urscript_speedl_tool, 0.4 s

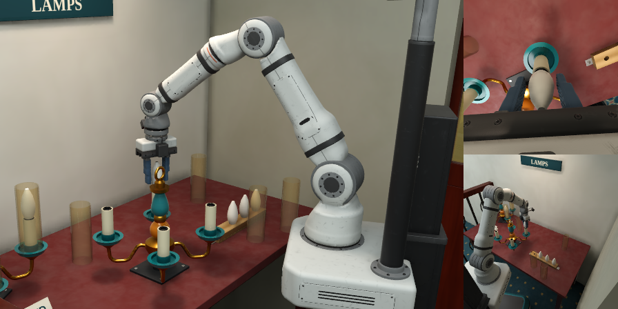R -198 583 1582, 0 100 0, 82 0 57, 45. Camera 809, 1 30 95, 100 -4 0

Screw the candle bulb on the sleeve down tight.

speedl(in_tool([0.001, 0.002, -0.002, -0.01, 0.00, -0.13]), a=5)
rq_move(188)
